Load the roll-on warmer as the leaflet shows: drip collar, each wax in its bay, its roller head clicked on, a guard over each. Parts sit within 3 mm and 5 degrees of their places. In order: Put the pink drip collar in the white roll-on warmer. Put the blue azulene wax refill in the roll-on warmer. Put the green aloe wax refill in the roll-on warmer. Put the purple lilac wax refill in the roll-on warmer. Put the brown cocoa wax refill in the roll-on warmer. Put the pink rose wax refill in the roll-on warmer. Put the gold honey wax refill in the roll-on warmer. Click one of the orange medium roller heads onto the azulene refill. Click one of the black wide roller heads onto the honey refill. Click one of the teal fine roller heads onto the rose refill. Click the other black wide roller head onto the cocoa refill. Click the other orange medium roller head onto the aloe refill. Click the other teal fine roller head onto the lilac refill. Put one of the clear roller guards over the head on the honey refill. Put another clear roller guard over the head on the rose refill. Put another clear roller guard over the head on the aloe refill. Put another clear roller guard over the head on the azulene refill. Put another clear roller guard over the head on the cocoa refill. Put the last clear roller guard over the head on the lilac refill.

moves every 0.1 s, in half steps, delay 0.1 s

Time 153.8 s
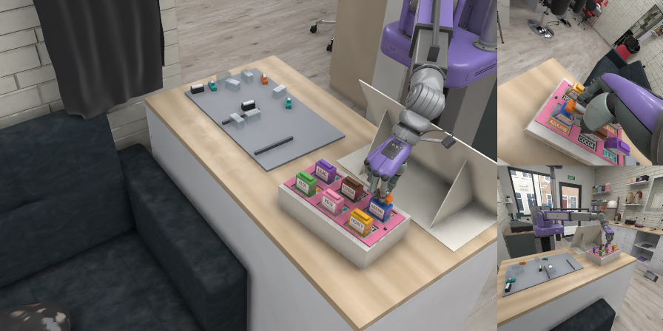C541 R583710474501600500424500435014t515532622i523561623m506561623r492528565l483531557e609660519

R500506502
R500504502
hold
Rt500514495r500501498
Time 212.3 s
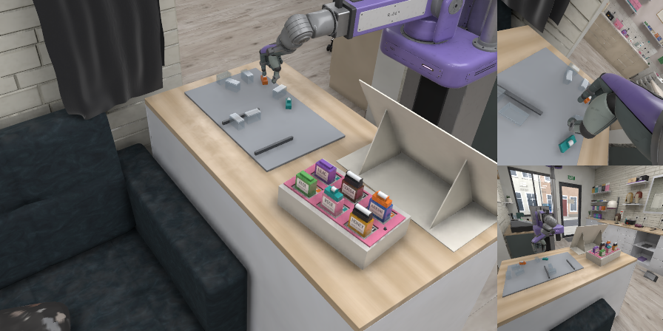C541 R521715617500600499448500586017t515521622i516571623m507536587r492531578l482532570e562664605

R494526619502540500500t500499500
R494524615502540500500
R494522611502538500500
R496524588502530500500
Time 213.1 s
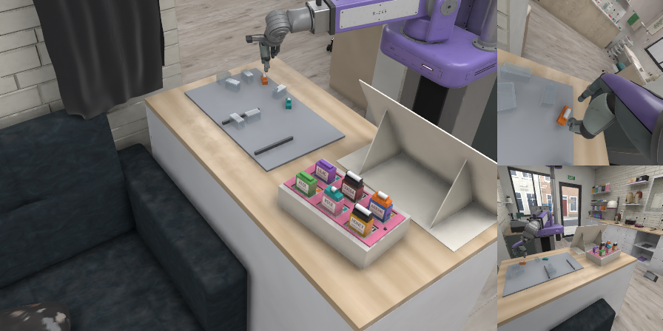C541 R519726651500600500486500599020t515520622i515574623m506536587r492531578l482532570e551673630

R500500502500500500500
hold
R500500500
R500508500500502500500
R500520498
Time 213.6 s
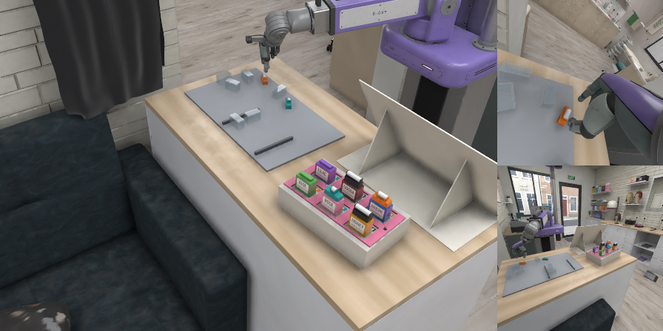C541 R519726651500600500487500599020t515520622i515574623m506536587r492531578l482532570e551673630

R500532498
R500536500
R502534500
R500526500
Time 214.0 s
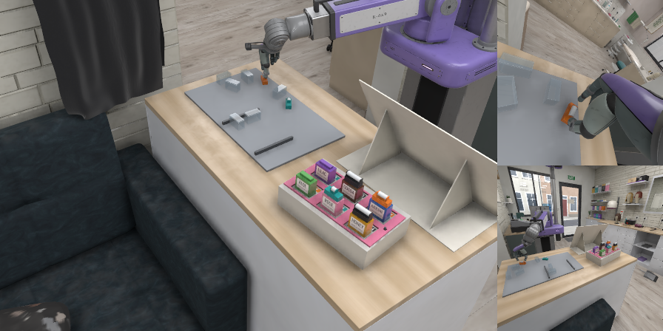C541 R519733651500600500487500599020t515520622i515574623m506536587r492531578l482532570e550678630

R502514500
hold
hold
Rt500503500i500498500
Rt500505500i500497500
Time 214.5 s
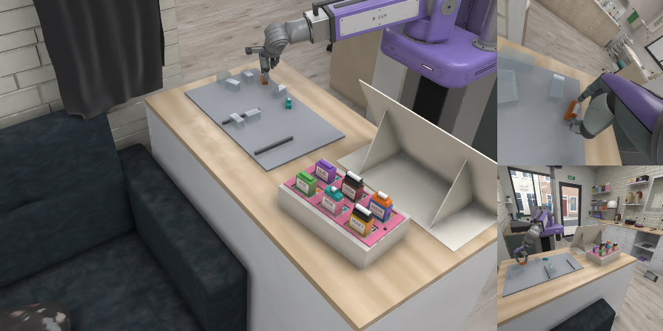C541 R519735651500600500487500599019t515521622i516574623m506536587r492531578l482532570e550681629

Ri500496500
Rt500504500
Rt500503500i500497500
Rt500503500i500497500
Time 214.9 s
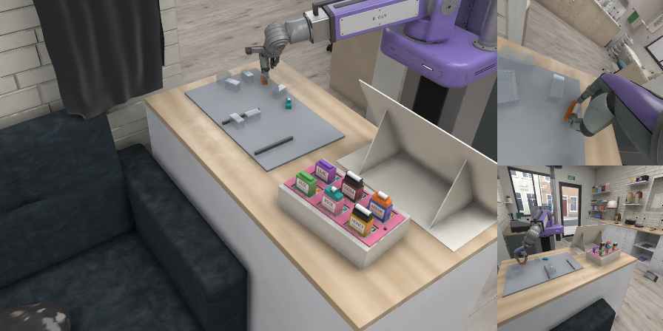C541 R519735651500600500487500599012t515526622i516570623m506536587r492531578l482532570e550681629

Rt500503501i500497500m501500500
Rt500503501i500496500
Rt500502499
Rt500507497i500492499m500499497r500500497l501500498
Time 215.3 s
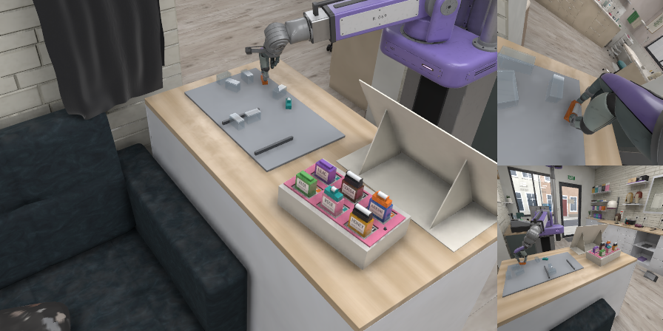C541 R519735651500600500487500599009t515528623i516568623m507536587r492531578l482532570e550681629

Rt501512495i502487497m500498496r500499496l502499496
Rt501513496m500498496r500499496
Rt501514496i502486497m500498496r500499496l502499496
Rm500498496r500499496l501499496
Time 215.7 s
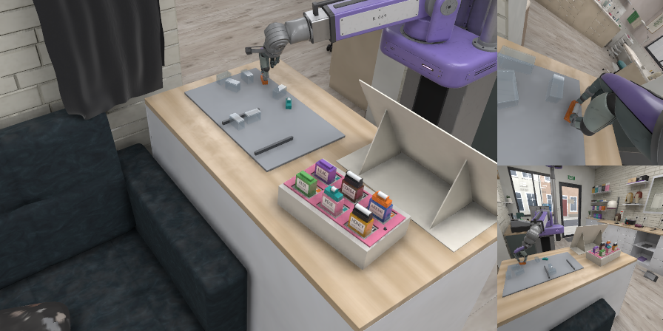C541 R519735651500600500487500599007t515529621i516567623m507534582r492530574l483531565e550681629

Rm500499496r500499496l501499496
Rm500499496r500499496l501499496
Rm500499496r500499496
Rm500499496r500499496l500500498
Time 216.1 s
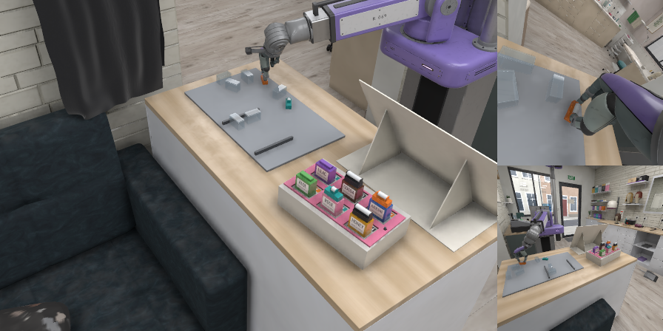C541 R519735651500600500487500599006t515529621i515567623m507533577r492529569l484530560e550681629

Rm500499496r500499496
Rm500499496r500500496l500501499
R500500500
Rm500500497l500501499
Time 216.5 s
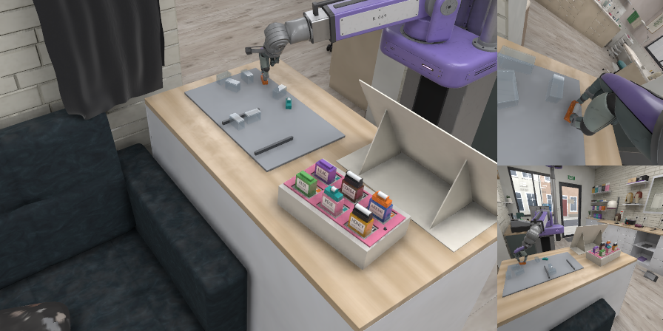C541 R519735651500600500487500599005t515529621i515567623m507532573r492528566l483530558e550681629

Rr499500497
hold
hold
R502482498
R501464492
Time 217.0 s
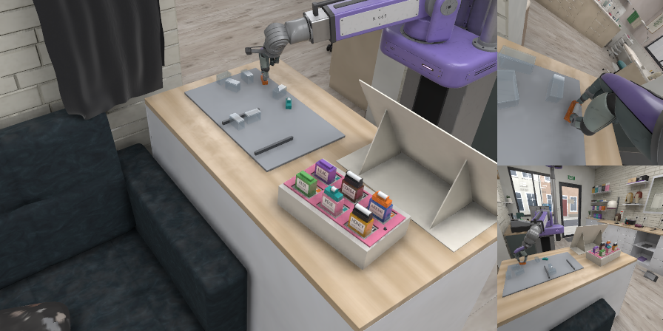C541 R519735651500600500487500599005t515529621i515567623m507532571r492528564l483531557e550681629

R506448468500498500500
R508446439500494500500
R512456413500490500500
R515472399500488500500
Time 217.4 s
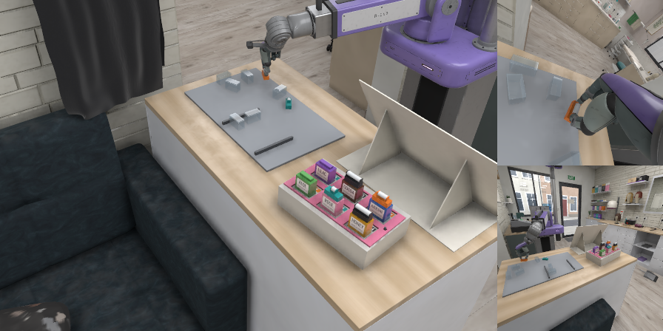C541 R520725642500600500485500599005t515529621i515567623m507532571r492528564l483531557e552672620

R517482395500488500500
R516482391498488500500
R516482391498488498500
R515482393498488498500
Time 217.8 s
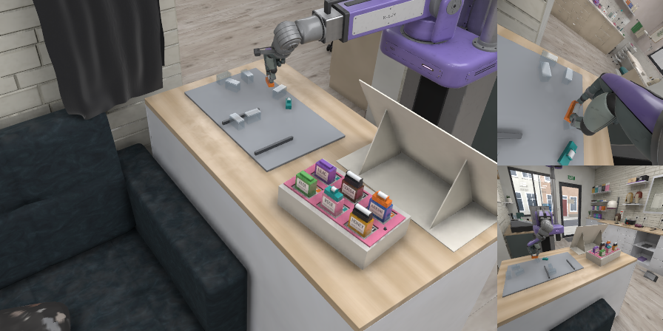C541 R523721620499600500476499597005t515529621i515567623m507532571r492528564l483531557e557669603

R515482393498488500500
R514482391498488500500
R516482391498488500500
R516482391498488498500
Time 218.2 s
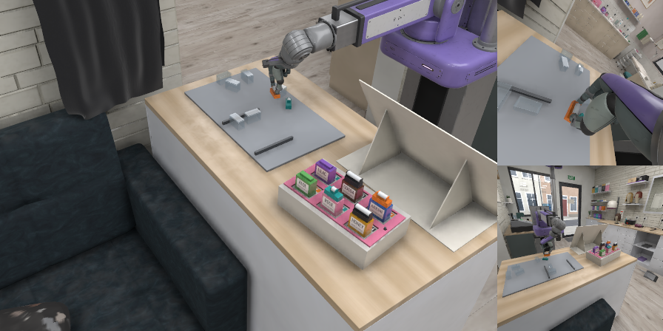C541 R526717597499600500468499595005t515529621i515567623m507532571r492528564l483531557e560666585

R517482393498488498500
R515482393498488500500
R514482391498488500500
R515482393500488500500
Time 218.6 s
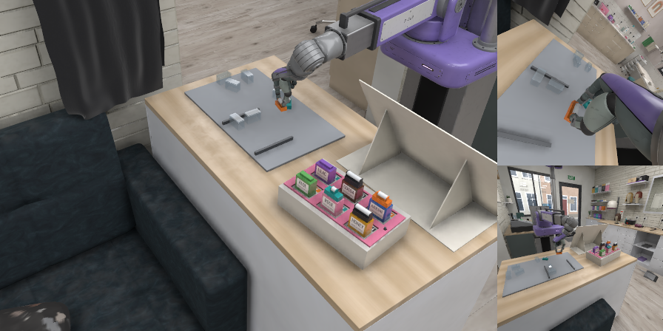C541 R529714578500600500461500592005t515529621i515567623m507532571r492528564l483531557e562664571

R515482395500488498500
R515480395498488498500
R515480393498488500500
R515480393498488500500
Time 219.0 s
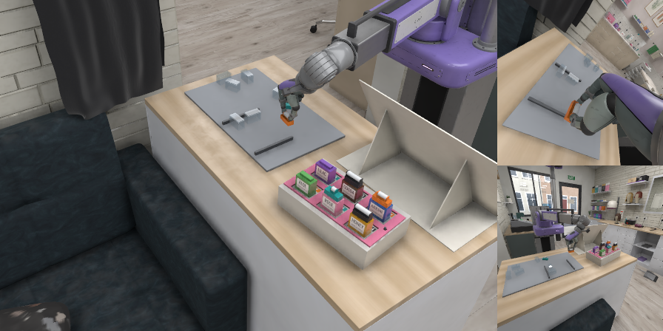C541 R533710552500600501453500588005t515529621i515567623m507532571r492528564l483531557e566660546

R515482395498488500500
R515480395498486500500
R515480395498488500500
R515480395498488500500
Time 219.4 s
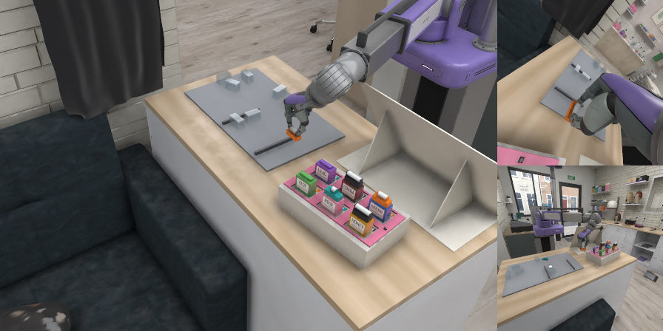C541 R536706530500600501445499583005t515529621i515567623m507532571r492528564l483531557e569657527

R517480393498488500500
R515480395498488500500
R515484399498488500500
R514490409500488500500
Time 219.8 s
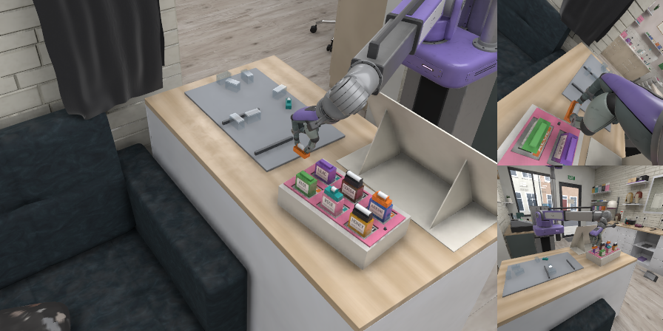C541 R539703507500600500438500579005t515529621i515567623m507532571r492528564l483531557e572654507

R510506439
R506520472498496500500
R501518492
hold
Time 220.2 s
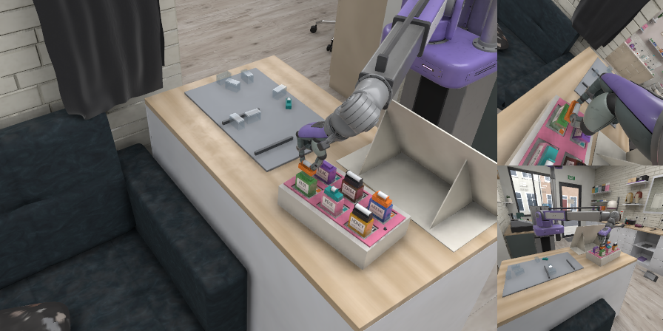C541 R541705495500600500435499576005t515529621i515567623m507532571r492528564l483531557e573656499

hold
R500498504
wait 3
R500496506
hold
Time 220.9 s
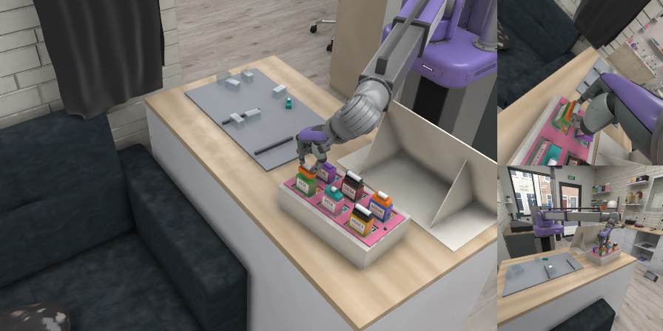C541 R541706495500600500435500576005t515529621i515567623m507532571r492528564l483531557e573656500

hold
hold
R500500502
R500502502
R500504502
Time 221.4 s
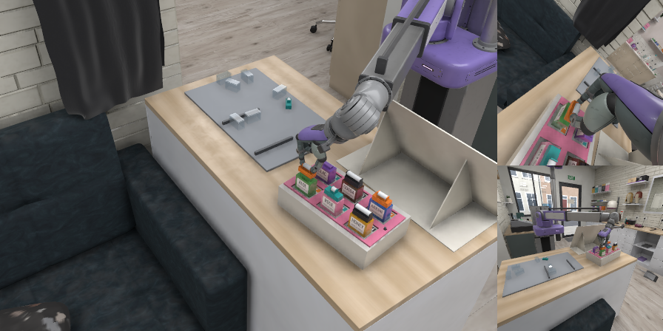C541 R541706496500600500435500576005t515529621i515567623m507532571r492528564l483531557e573656500

R500506502
R500508502
R500508504
hold
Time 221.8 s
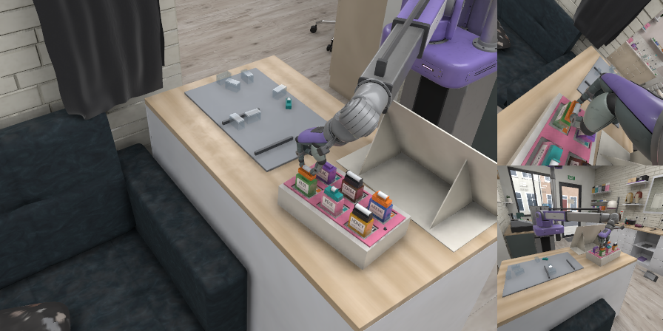C541 R541707496500600500435500576005t515529621i515566623m507532571r492528564l483531557e573658500

hold
hold
R500502502t503521492i503478494m500501500r500501499l501500501
R500506502t504529488i505471491
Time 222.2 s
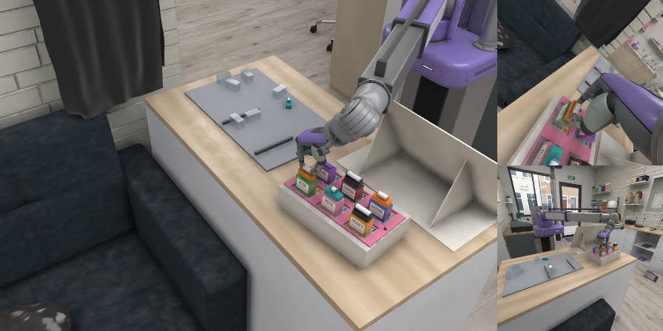C541 R541708496500600500435500576005t515529621i515566623m507532571r492528564l483531557e573658500

R500510502i505470490
R500516504m500500499
R500522504r500500498l501500500
R500526504
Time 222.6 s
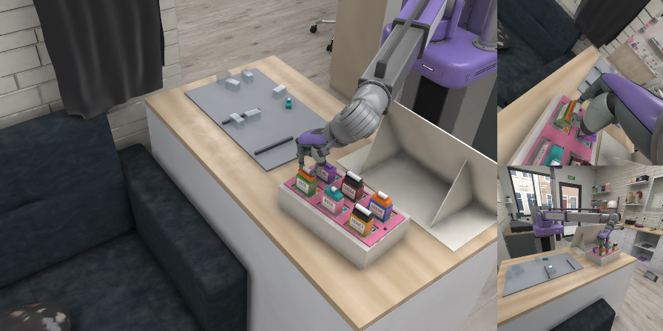C541 R541709496499600500435500576005t516530621i517566623m507533570r492529564l483531557e573659500

R498530502502500498500
R498528502
hold
hold
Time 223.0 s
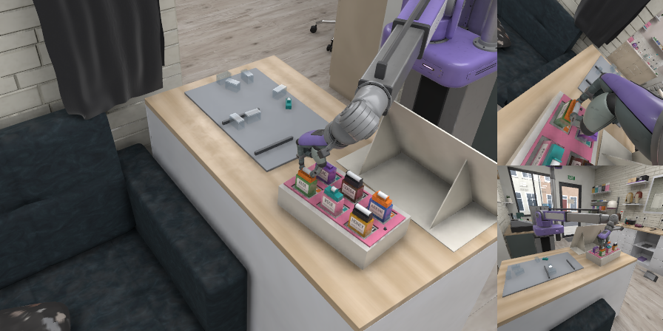C541 R541710496500600499435500576004t516530621i517567623m507533570r492529564l483531556e573660500

R496516500
R496502500
R498492502
R498486502
R500480504
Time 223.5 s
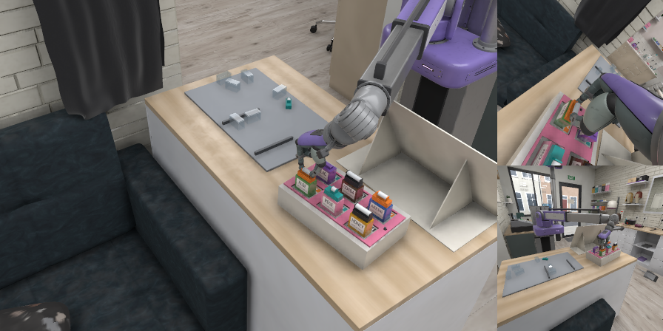C541 R541709496500600500435500576005t516530621i517566623m507533570r492529564l483531556e573659500

R500482504
R500488504
hold
hold
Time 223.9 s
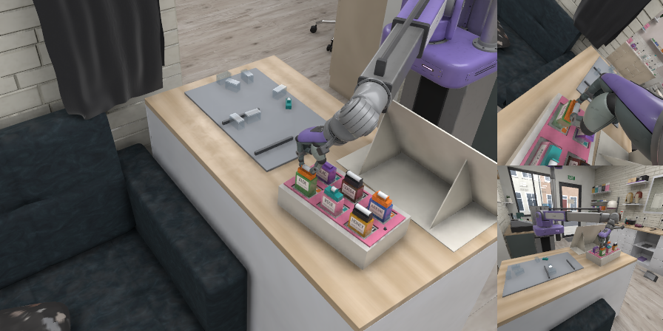C541 R541707496500600501435500576005t516530621i517566623m507533570r492529564l483531556e573657500

hold
R500504502
R500512502
R500512502
R500508504t503522492i502477494
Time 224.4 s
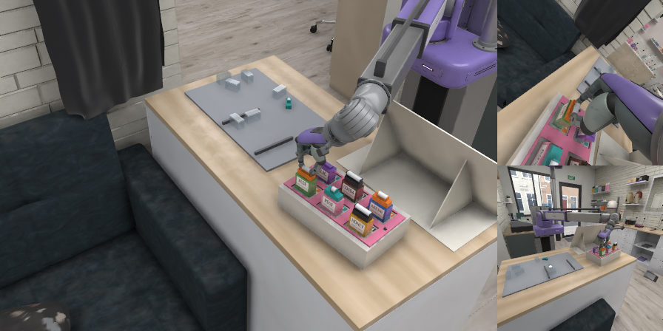C541 R541708496500600501435500576005t516530621i517566623m507533570r492529564l483531556e573658499

R502504504t501508498i500492499r500500499
Rt500499500i500501500r500500499
R500500502r499500500
Rt500500499r499500500
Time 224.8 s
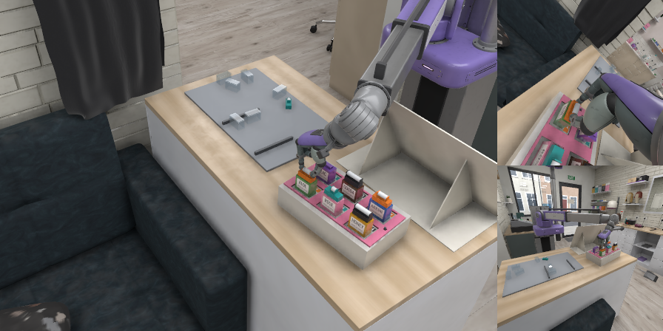C541 R541709496500600500435500576007t515528622i517568623m507533570r492529564l483531556e573660500

Ri500501500r500500499
Rt500498500i500503500r500500499
Rt500493501i500508500m500500505r500500503l500499503
Rt500492501i499506500m500502509r500499505l500500509
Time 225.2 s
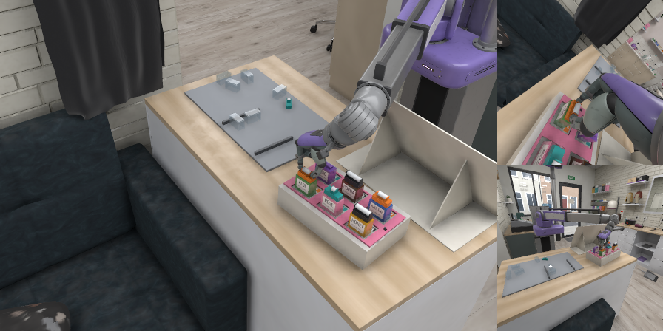C541 R541710496500600501435500576012t515525621i517572623m507532571r492529565l483531557e573660500

Rt500495501m500502509r499502509l500500507
Rt500499500m499503509r499502507
Ri499499500m499502507r499501503l500502507
R500494504m500501503r500501503
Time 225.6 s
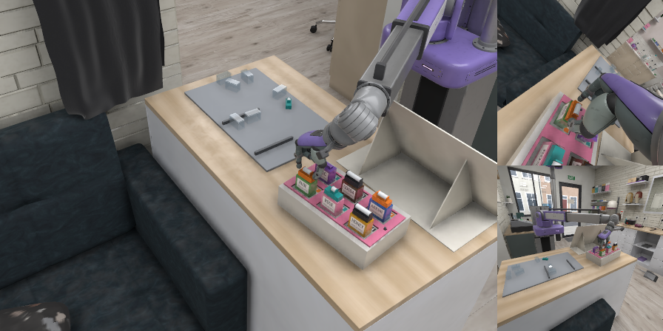C541 R541710496500600501435500576020t515520622i516575623m506535582r491530574l483530564e573660500

R500480506m500501503r500501503l500502505
R501464512500502500500t500501500i500494499m500501503r500501502l500501503
R501454536500506500500t500504500
R498456564500512500500t500504500i500496500
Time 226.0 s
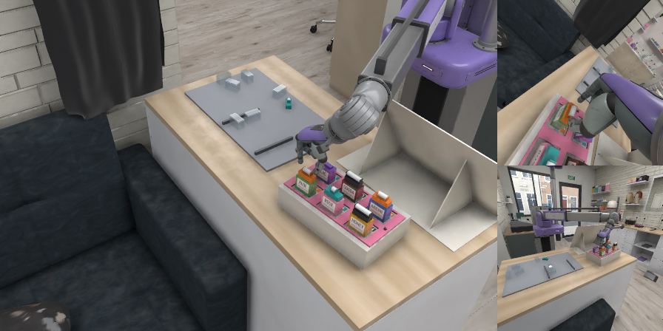C541 R541705497500600501435500576017t515521622i515571623m506536586r491531578l482532570e573657500

R498476590500516500500t500504500
R499500604500520500500
R498516610500520500500t501513497i501488498m500499497r500499497l501500499
R498518610500520500500t500501500i499500500m500499500r500500499l500500501
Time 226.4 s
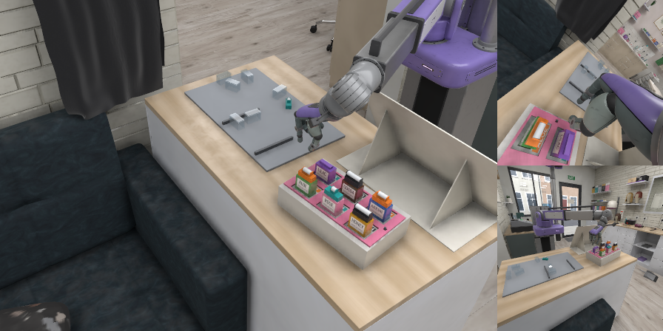C541 R540702518500600500446500584007t516528621i516565623m506536586r491531578l482532569e571654519

R498518610500520500500i499503500m500500501r500500501
R500516610500522500500r500500501
R498516612502522500500i500502500
R498516612502520500500
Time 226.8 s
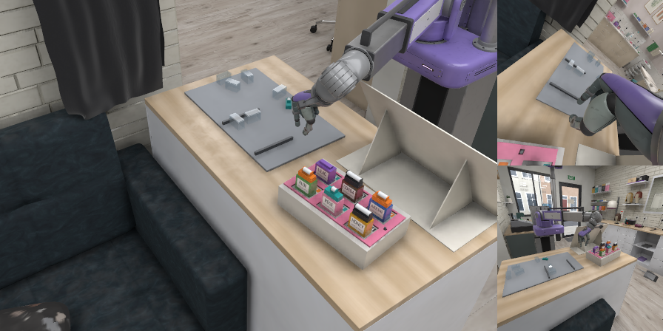C541 R540706540500600500459500591010t515527622i515568623m506536587r491531579l482532570e569657538

R498518610502520500500
R498518610500522500500
R498516608500520500500
R498516610500520500500
